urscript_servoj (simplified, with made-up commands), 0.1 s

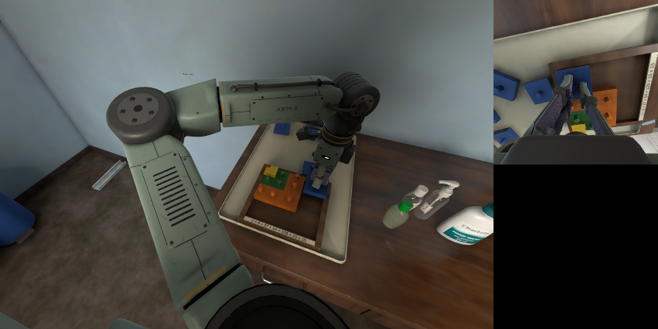R joints -57 106 81 119 -108 -90 40, 636 -34 74, 0 1 -100, -97 23 0, 10. Torso joints 566. Base. Camera 231 27 516, 65 23 -73, 34 -94 0
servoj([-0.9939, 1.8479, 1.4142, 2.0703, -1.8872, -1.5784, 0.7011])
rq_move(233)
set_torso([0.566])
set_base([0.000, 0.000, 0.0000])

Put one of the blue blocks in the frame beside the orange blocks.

servoj([-1.0006, 1.8352, 1.4206, 2.0730, -1.8743, -1.5698, 0.7069])
rq_move(240)
